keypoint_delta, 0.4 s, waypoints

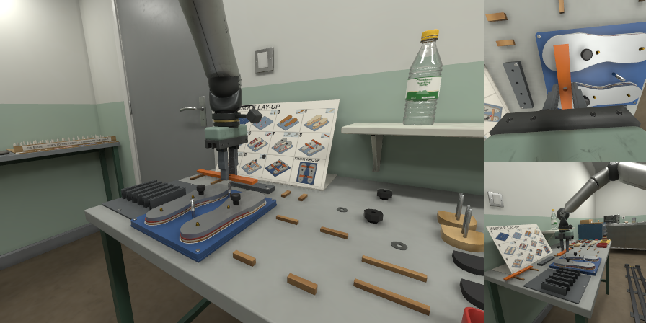R -39 153 550, 0 100 2, -59 1 -81, 24. Base. Camera 222, -1 22 98, 100 3 0

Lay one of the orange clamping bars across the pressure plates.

R500510500486499481514499520 B500500500
